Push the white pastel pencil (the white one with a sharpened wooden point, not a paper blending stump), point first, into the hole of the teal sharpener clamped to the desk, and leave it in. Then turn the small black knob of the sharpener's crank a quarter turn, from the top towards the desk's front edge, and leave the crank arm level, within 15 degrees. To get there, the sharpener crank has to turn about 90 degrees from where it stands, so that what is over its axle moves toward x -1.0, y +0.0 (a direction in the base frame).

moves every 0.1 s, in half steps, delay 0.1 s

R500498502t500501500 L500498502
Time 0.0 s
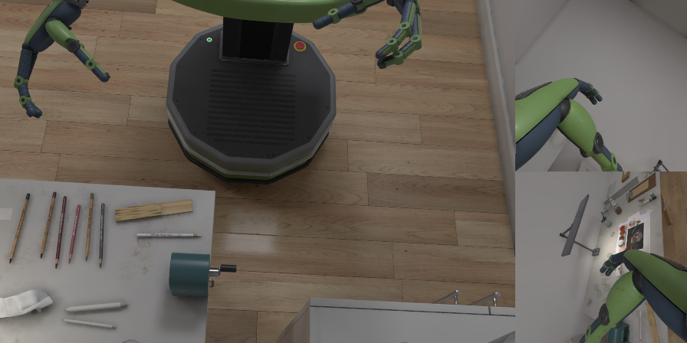C566 R439701375538528412413541475118t515472641i523610644m506610644e436631514 L549669384427514433443541571118t515527641i523390644m506390644e621630509

R502504502500498502500t500506502i500494500m500494500
R506512500500496506500t500511502i500488500m500488500
R512526496502492514500t500511504i500488500m500488500
R518542492504486522500t500512501i500488500m500488500
R526564488506480530500t500510500i500488500m500488500
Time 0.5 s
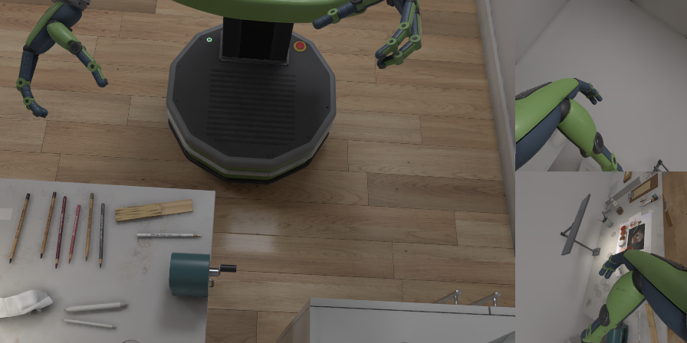C566 R440703375539529413412539473102t515482644i523599644m506600644e436631513 L549669384427514433443541571118t515527641i523390644m506390644e621630509

R534582486506474540500t500505498i500488500m500488500
R542598482508468548500t500504499i500488500m500488500
R548608480508464554500t500506501i500488500m500488500
R552614478508462556500t500508499i500488500m500488500
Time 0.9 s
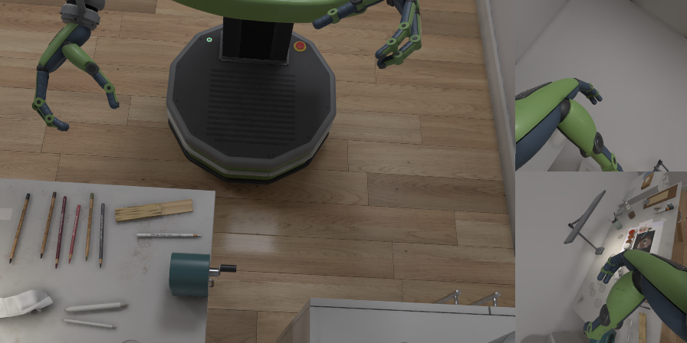C566 R446718372544543421410519461078t515489646i523582644m506583644e434634499 L549669384427514433443541571118t515527641i523390644m506390644e621630509

R556618480508462558500t500508499i500495500m500495500
R556618480508460558500t500506500i500496500m500496500 L502498504
R556618480510460558500t500509501m500498500
R556616480510460558500t500501501m500499500
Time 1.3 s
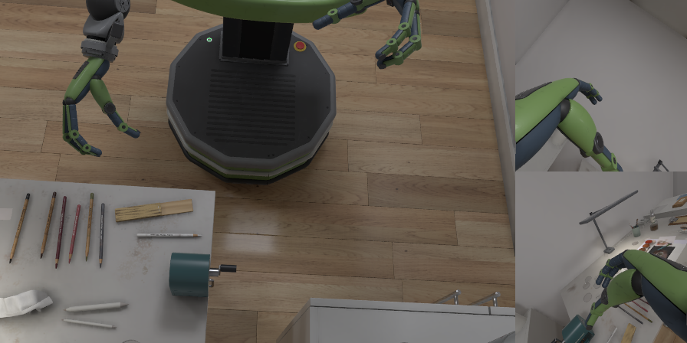C566 R455739369543561433419493441059t515500645i523573644m506574644e434639481 L549669384427514433443541571118t515527641i523390644m506390644e621630509

R556616478508462558500t500508502i499493499m500496499
R554618476508462558500t500503500i500500499m500499500
R550618474508462558500i500501500
R548618474510462560500t500503500
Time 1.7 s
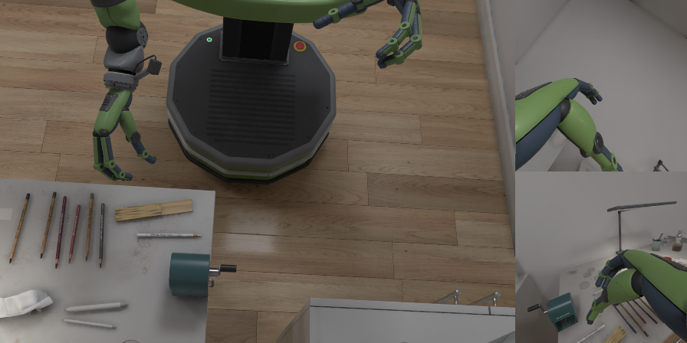C566 R462757366535575444437474427048t515507646i523569643m506571643e436646467 L550669384427514433443541571118t515527641i523390644m506390644e621630509

R546618472510462560500t500506501i500496499m500498499
R544614472508462558500t500513502i499491498m500496499
R538610470508464554500t500500499i500502500m500501500
R530598474506468548500t500496499
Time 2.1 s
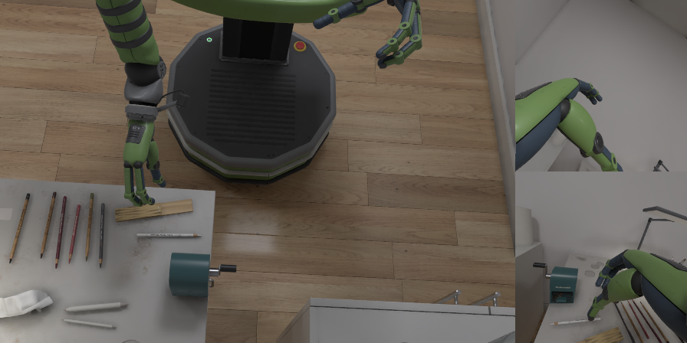C566 R470780361516588456470461413037t515515647i522566642m506569643e447659446 L550669384427514433443541571118t515527641i523390644m506390644e621630509

R524584476506474540500
R518564482504480530500
R514544488504486522500
R506526494502490514500
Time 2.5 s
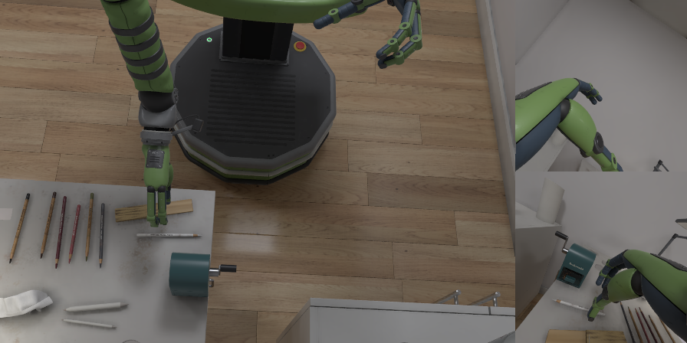C566 R473793358503592460491460409048t515509646i523573643m506572643e454666438 L550669384427514433443541571118t515527641i523390644m506390644e621630509

hold
hold
hold
hold
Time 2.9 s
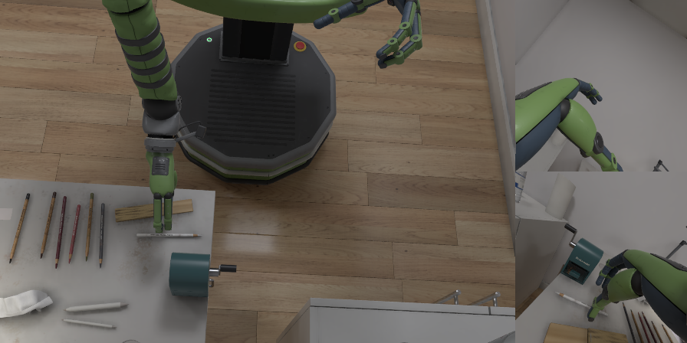C566 R473796357499592461497461408048t515509646i523573643m506572643e456668436 L550669384427514433443541571118t515527641i523390644m506390644e621630509

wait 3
R502496504
hold
hold
R500498502
hold
Rt500501500 Lm500501500
R500500498502500500500t500506500i500495500m500494500 Lt500495502i500506500m500506500
R500504496506500500500t500512500i500489500m500489500 Lt500489502i500512500m500512500
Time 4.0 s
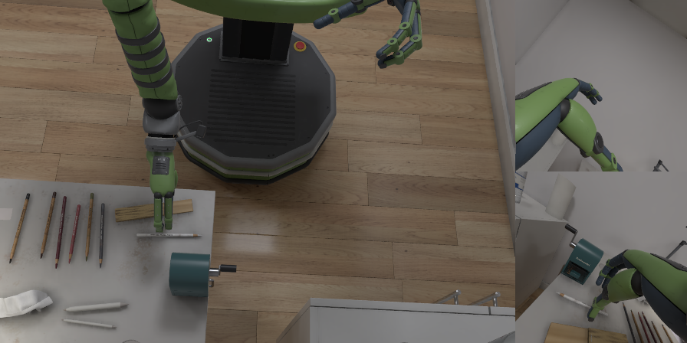C566 R473796357499592461497461408048t515509646i523573643m506572643e456668436 L550669384427514433443541571118t515528641i523390644m506390644e621630509

R500510490514500500500t499512500i500489500m500488500 L498504502t500489502i500512500m500512500
R500518482522500500500t499505500i500489500m500490500 L496510502500500498500t500492503i500512500m500512500
R500524476528502498500t500505500i500496500m500495500 L494524500500500494500t500490500i500512500m500512500
R500528474532502498500t500503500i500496500m500497500 L492538498498500490500t500492499i500512500m500512500
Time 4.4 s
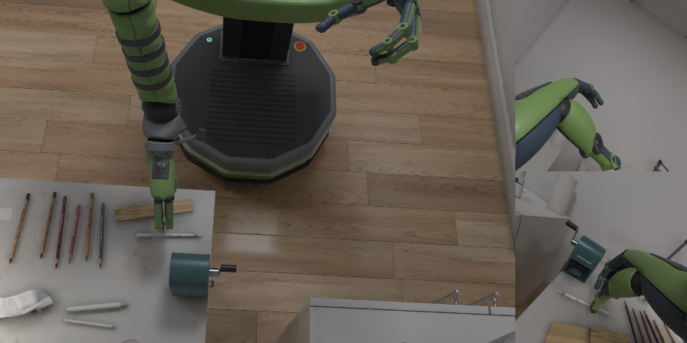C566 R474798356499594467497467406022t515522647i523560643m506559644e457668436 L549669384427514433443541571097t515516644i523404644m506404644e621630509

R500528474534500498500t500505500i500499500m500500499 L488556496498498486500i500512500m500512500
R500526474534500498500t500509500i499496499m500498499 L484574494498498482500t500495500i500512500m500512500
R500528474534500498500t500501500i500499500m500499500 L480590492498498480500t500492499i500512500m500512500
R500528474532500500500t500498500m500500501 L476604492498498476500t500491500i500512500m500512500
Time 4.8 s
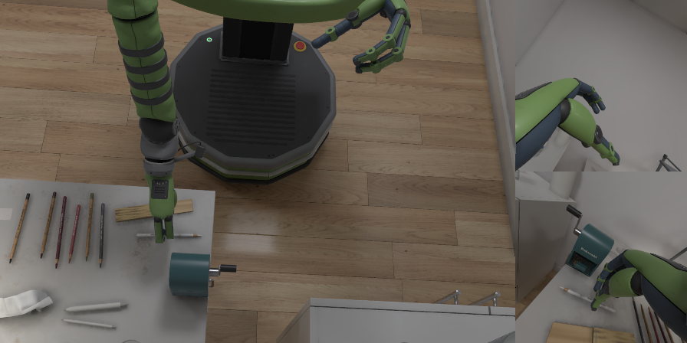C566 R473804352500599487496487401011t515530647i522556643m506556643e463671433 L548680383429520433446546571071t515508645i523422644m506422644e619630500

R502530478530500500500 L474612490498498474500t500493501i500512500m500512500
R500532484524500500500t500499500 L472616490498498472500t500490501i500512500m500512500
R500528490518500500500t500504499i500496500m500495500 L472620490498498472500t500490501i500505500m500505500
R500524496512500500500 L472620490498498472500t500489501i500504500m500504500
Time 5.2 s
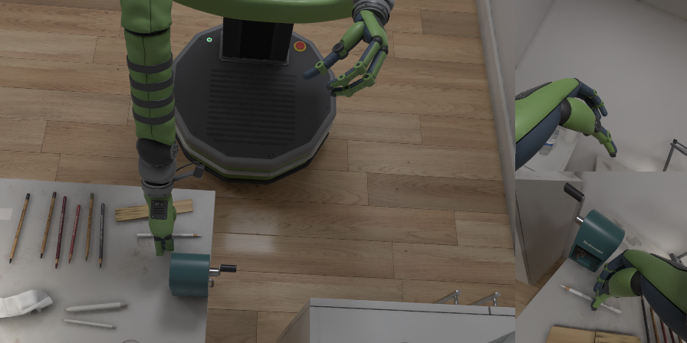C566 R474809349500600504496504400014t515527647i523556643m506556644e470677429 L544699381433529432453554569044t515497646i523437644m506437644e613633483

R502514500508500500500t500504500i500496501m500495500 L472620490498496472500t500488501
Rt500503500i500499500m500499500 L472620490498496472500t500488501
R500506506t500508500i500497499m500498499 L472620490498498472500t500498500i500503499m500502499
R502506508t500507500 L472620488498498472500t500490501i499508497m500505498
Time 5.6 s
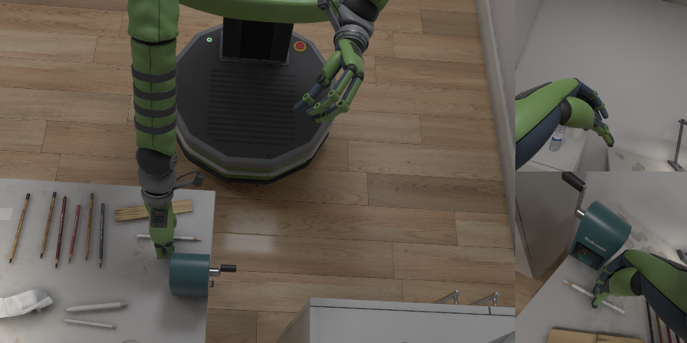C566 R474811348500600508496508400006t515531646i523551644m506551644e472678429 L540717379439538430460561568030t515484647i523439644m506439644e607637469

R510506514 L472620488496498474500t500496500i500499500m501500500
R524506522 L472620488496498474500t500494500i500501500m500501500
R544506528t501505500 L472620490498498472500t500488500i499505499m500502500
R564506528 L474620490498498472500t500501500i500498501m500499501
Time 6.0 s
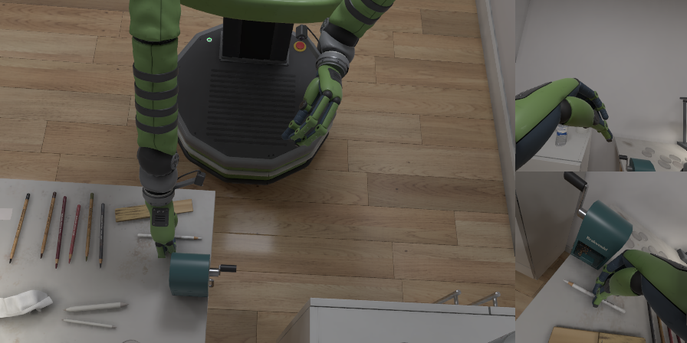C566 R476811350500600508496508400003t514533646i523550643m506551643e474677429 L535740376447546429470569566020t515477647i523442643m506441643e594651446

R578506520t502505500 L472618490498496472500
R584506510 L472620490498496472500e418588426
R576504502 L472620490498496472500
R560504500 L472620490498498472500m500499500
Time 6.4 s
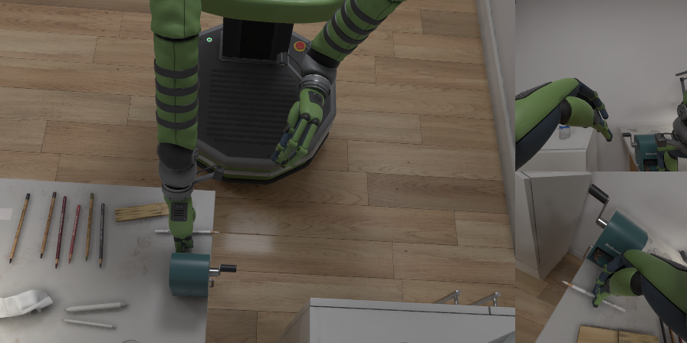C566 R485811352500600508496508400003t514533646i523550643m506551643e482677430 L532758374455552427479573565022t515478647i523440644m506440644e585661436

R540504500t501502500i500499500m500499500 L472620488498498472500
R522502502t499500500i500501500m500501500 L472620488498498472500
Rt500499500 L472614490498498474500
Rt500499500i500502500m500502500 L474606492498498476500
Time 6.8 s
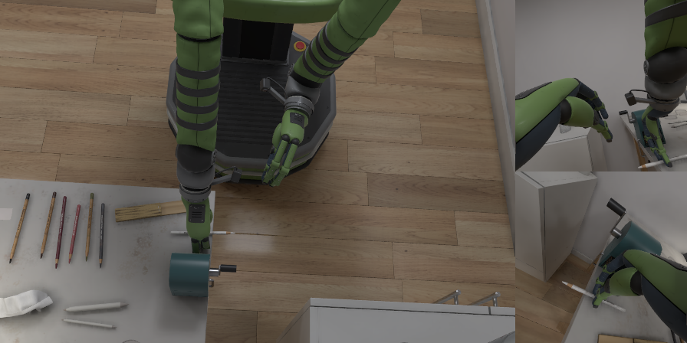C566 R493811352500600509496509400004t513532646i523550643m506551643e490678431 L528778372465558426490576564024t515479647i523440644m506439644e572677427

R502496504t501498500i500503500m500503500 L478590494498498480500
R502490504t501496500i500504500m500504500 L484576494498498482500
R502484504t502491501i500508501m500507501 L486556496498498486500
R500478502t502490501i500506501m500505501 L490540498
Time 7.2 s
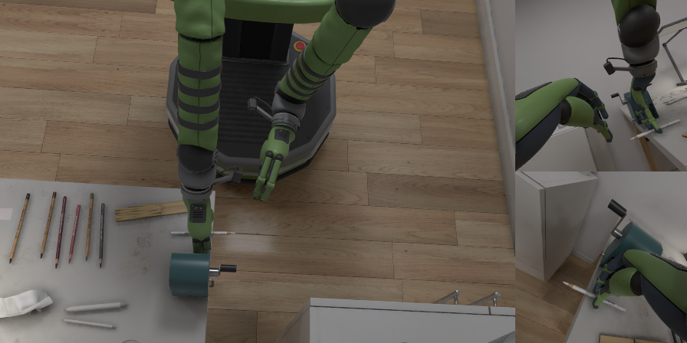C566 R494811352500600509496509400009t513530646i523553642m506555643e491678431 L524795370473561425499577563024t515479647i523440644m506439644e563691423

R500478502t501495500m500503500 L494524500
L498512500500500498500
hold
hold
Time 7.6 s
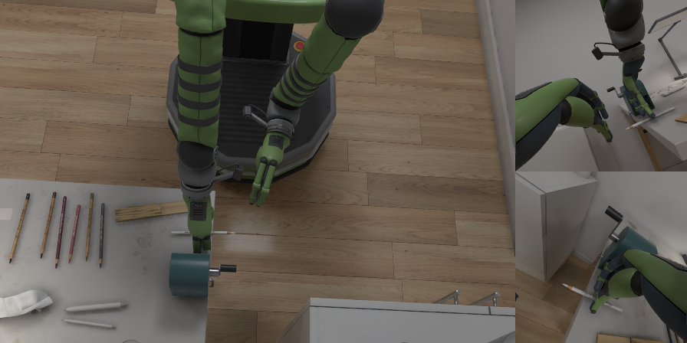C566 R494808352500600509496509400022t515522647i523559643m506559643e491676433 L523800370476561425502578563024t515479647i523440644m506439644e560696422

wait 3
L500496502
hold
hold
L500496504
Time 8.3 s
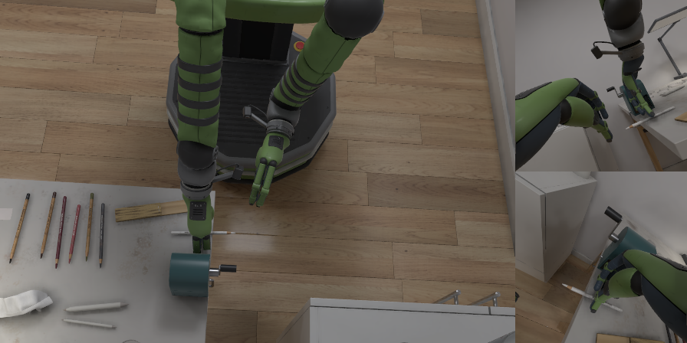C566 R494808352500600509496509400021t515523647i523559643m506559643e491676433 L523800370476562425502578563024t515479647i523440644m506439644e560696422

hold
hold
hold
R494494502496500498500t500498500i500502500m500501500 L494502496500498498500t500498500i500504500m500504500
R486488504492500498500t500497500i500503500m500502500 L484508490502496496500t500497500m500505500
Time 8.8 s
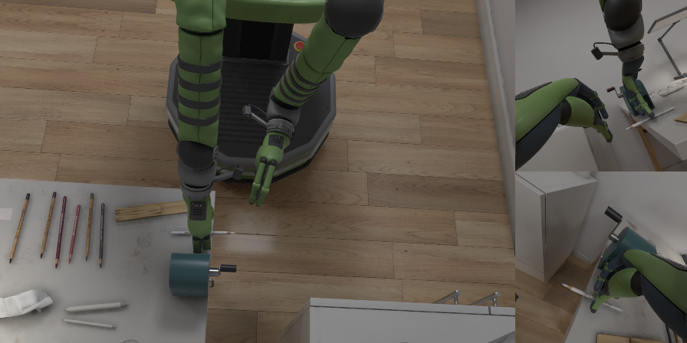C566 R494808352500600508496508400022t515523647i523559643m506560643e491675433 L523800370477562425502578563023t515478647i523440644m506440644e560695422

R474476508486500496500 L468514480504492494500
R466466514478500496500t500497500i500502500m500503500 L454520472504488492500t500497500
R456456516472500494500 L444526466506484490500t500499500i500503499m500501499
R452452518468498494500i500501500 L440530464506482488500i500501500m499500500
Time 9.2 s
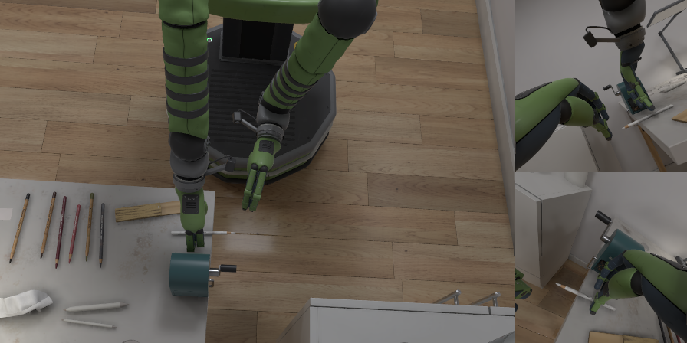C566 R489803353503600498496498400028t515519647i523562643m506563643e478670434 L517804365484564425502576565015t515475647i523444644m506444644e555698423

R450452516468498494500t500499500 L438530462506482488500i500501500
R456456514472498494500 L440528462506484488500t500496500i500502499m500501500
R466466512478500494500 L444528462506484490500t500494500i499504498m500502499
R476474510484500496500 L450528466506486492500t500502500i500499500m501500500
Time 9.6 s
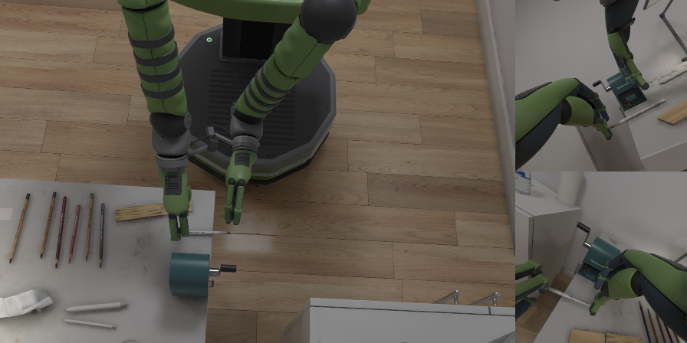C566 R482797354505598483497483402030t515519647i523563643m506563643e464666437 L509808360494567426500574567012t515473647i523446643m506445644e550702424

L462526470506490494500t500502499m500499500
L478520472506494496500
L490516480m500499500
L498510486504500500500t500498500i500502500m500503500
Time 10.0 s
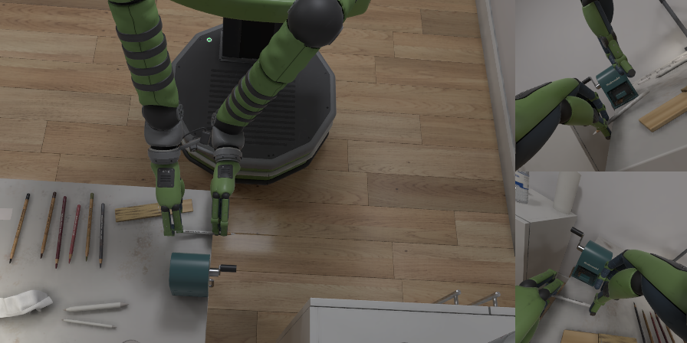C566 R479794354507597478496478403030t515518647i523563643m506563643e458665438 L503813354501570428499572570014t515474646i523445643m506445643e545708425

L500506494502500500500t499495499i500499500m500505500
hold
Lt500495500m500505500
Lt500495499m500505500
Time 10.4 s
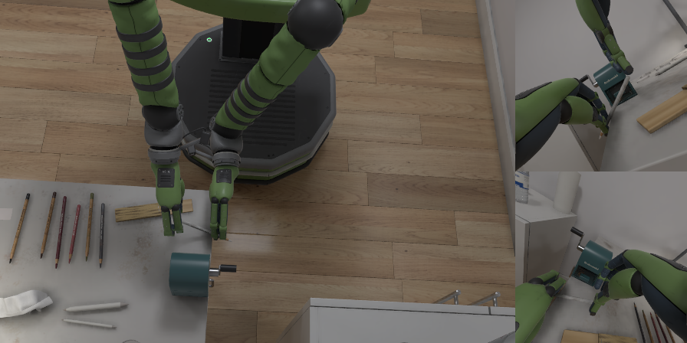C566 R479794354507597478496478403030t515518647i523563643m506563643e458665438 L503814353501571429499571571006t515468646i523443644m506449644e545709424

Lt500495499m500505500
Lt500499500i500501500m500500499
Lt500495500i500505499m500502499
Lt500493500i499507499m500503499
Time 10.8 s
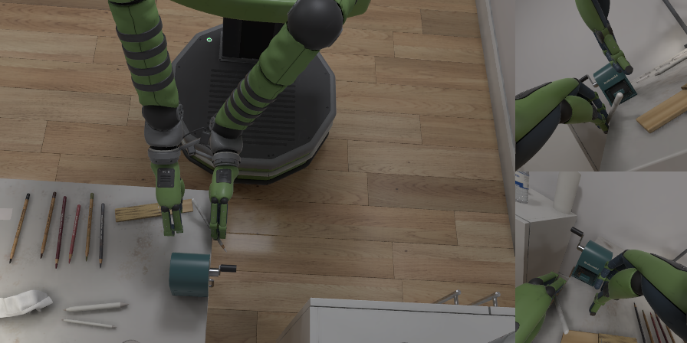C566 R479794354507597478496478403030t515518647i523563643m506563643e458665438 L503814353501571429499571571001t515464646i523444644m506452643e545709424

hold
Lt500497499i500503499m500502499
Lt500499499i500500499m500502499
hold
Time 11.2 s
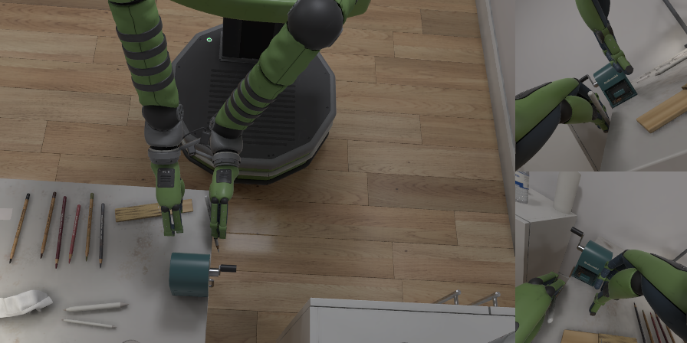C566 R480794354507597478496478403030t515518647i523563643m506563643e458665438 L503814353501571429499571571000t515462645i523448643m506453644e545709424

Lt500497500i500501500m500503499
hold
L502492502
L502486502
